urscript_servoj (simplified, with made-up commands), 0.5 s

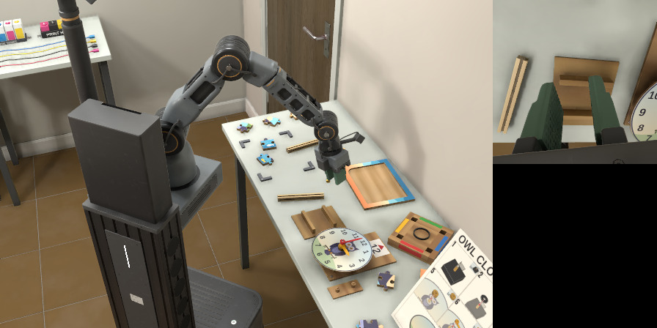R joints 69 33 103 0 32 139, 242 -468 138, 7 -20 -98, -46 -87 14, 27. Torso joints 527. Base. Camera -1101 -866 1265, 70 37 -61, 44 -90 -3
servoj([1.1983, 0.5703, 1.7903, -0.0084, 0.5654, 2.4254])
rq_move(181)
set_torso([0.527])
set_base([0.000, 0.000, 0.0000])

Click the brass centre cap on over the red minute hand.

servoj([0.9647, 0.7159, 1.6309, -0.0069, 0.7609, 2.4497])
set_base([0.000, 0.000, -0.0003])
